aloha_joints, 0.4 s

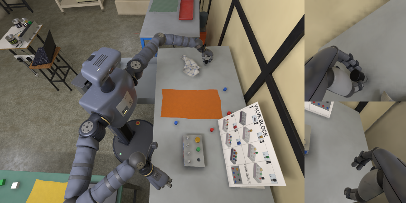R joints 95 69 -87 132 61 -84 73, 469 -259 1040, 0 -1 -100, 99 -16 0, 50, tips 15 14 124, 24 79 125, 7 79 125, -10 40 66, -22 39 60. L joints 72 90 -92 62 95 -35 7, 438 758 897, 0 0 -100, -84 -55 0, 20, tips 15 -27 124, 24 -62 126, 7 -63 125, -10 -40 62, -21 -40 56. Torso joints 692. Base. Camera 535 -314 1919, -30 43 -85, 89 44 -10
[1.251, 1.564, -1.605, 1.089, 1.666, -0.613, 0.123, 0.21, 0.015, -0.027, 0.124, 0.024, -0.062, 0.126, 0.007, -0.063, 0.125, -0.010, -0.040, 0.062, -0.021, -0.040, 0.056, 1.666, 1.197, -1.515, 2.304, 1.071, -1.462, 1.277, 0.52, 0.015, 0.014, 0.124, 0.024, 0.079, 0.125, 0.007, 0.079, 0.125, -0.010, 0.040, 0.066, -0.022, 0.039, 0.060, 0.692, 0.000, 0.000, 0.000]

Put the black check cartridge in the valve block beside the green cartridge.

[1.316, 1.609, -1.512, 1.146, 1.573, -0.753, 0.152, 0.06, 0.017, -0.040, 0.121, 0.023, -0.054, 0.124, 0.006, -0.058, 0.123, -0.010, -0.040, 0.058, -0.021, -0.040, 0.053, 1.666, 1.202, -1.515, 2.306, 1.072, -1.460, 1.275, 0.52, 0.015, 0.015, 0.124, 0.024, 0.080, 0.125, 0.007, 0.079, 0.125, -0.010, 0.040, 0.066, -0.021, 0.039, 0.060, 0.692, 0.000, 0.000, 0.000]
